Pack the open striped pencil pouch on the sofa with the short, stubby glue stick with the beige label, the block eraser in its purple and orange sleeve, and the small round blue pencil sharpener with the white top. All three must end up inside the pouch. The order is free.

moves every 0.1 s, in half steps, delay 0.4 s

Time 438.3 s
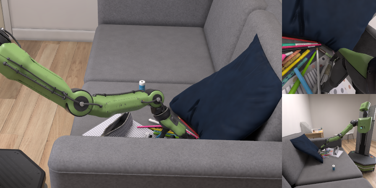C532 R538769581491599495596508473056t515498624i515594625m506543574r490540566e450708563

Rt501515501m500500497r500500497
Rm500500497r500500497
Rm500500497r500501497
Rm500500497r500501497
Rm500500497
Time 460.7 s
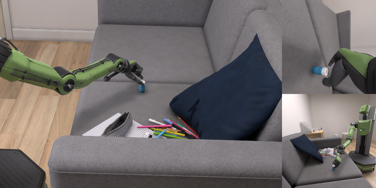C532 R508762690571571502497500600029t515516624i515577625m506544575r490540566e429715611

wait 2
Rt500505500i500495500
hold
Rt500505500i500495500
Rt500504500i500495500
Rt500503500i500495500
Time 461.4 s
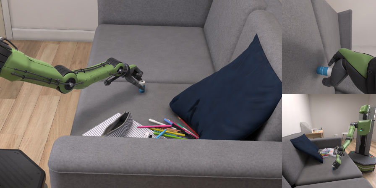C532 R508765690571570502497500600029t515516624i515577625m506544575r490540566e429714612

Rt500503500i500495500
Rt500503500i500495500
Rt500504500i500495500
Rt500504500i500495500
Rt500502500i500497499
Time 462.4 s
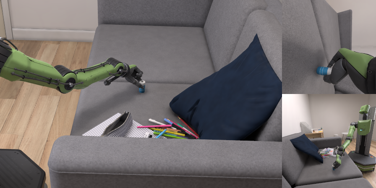C532 R508765690571570502497500600014t515525625i515565626m506544574r490540566e429714612

Rm500500497r500500497
Rm500500497r500501497
R501490502
R501472502m500500497r500501497
R501450497
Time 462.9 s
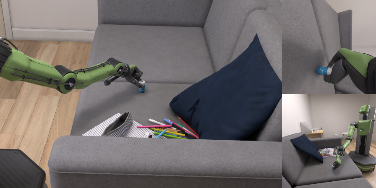C532 R508765690571570502497500600013t515526624i515564625m506544570r490540561e429714612

R504434486501502502500m500500497r500501498
R505426465499508504500
R501428434499512509500
R494434411499516511500m500501499r500501500
R486444401499518511500
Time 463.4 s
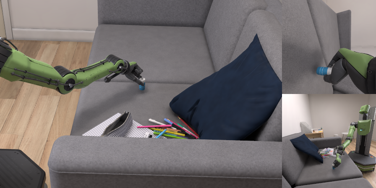C532 R508758690571570502497500600012t515526624i515564625m506544565r490542557e428716611

R479454397499518509500
R475464392499518509500
R472476389496520508500
R470486390496520508500
R469494388496520506500
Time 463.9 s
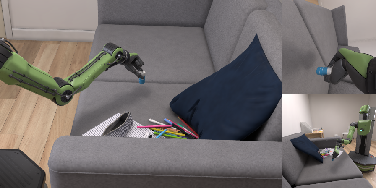C532 R506741671565576494509500600013t515526624i515564625m506545563r490543556e426727600

R469502388495520504500
R469510388493520504500
R472516389492520503500
R473518393492520501500
R472516397491518499500
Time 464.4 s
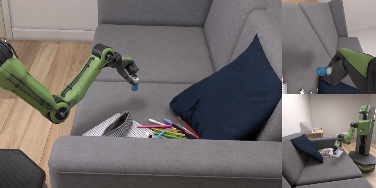C532 R498736642559579482526503597013t515526624i515564625m506545563r490543556e424736582

R473512412493514498500
R475508430493512498500
R482504453496508499500
R492500477
hold
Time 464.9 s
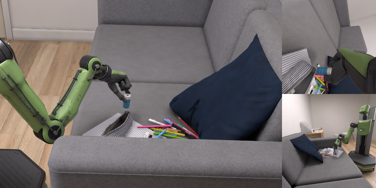C532 R490740614554577468541509591013t515526624i515564625m506545563r490543556e421741559

hold
hold
R503522501500498500500
R503542503500494500500
R503554503500494500500
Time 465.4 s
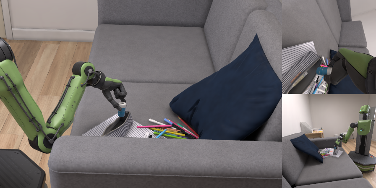C532 R487740606553576463545511588013t515526624i515564625m506545563r490543556e420740552

R501554504
R501550502503498501500
R498544501501498502500
R497534499501498502500
R497526499t501511498i502490498
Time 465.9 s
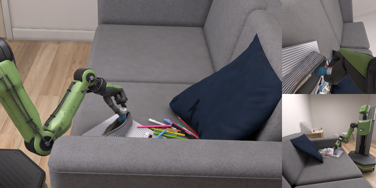C532 R488750607554576465542511590013t515526624i515564625m506545563r490543556e416742549

R499516498t500504499i500497499
Rt500499500i500501500
Rt500498500i500502500
Rt500497500i500503500
Rt500496500i500503500
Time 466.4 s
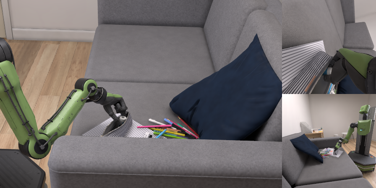C532 R487758607554577466541511591013t515526624i515565625m506545563r490543556e412743547

Ri500505500m500500501r500499501
Ri500505500m500499505r500498504
Ri500505500m500500506r500497506
Rm500500506r500498506
Ri500502500m500500505r500499505
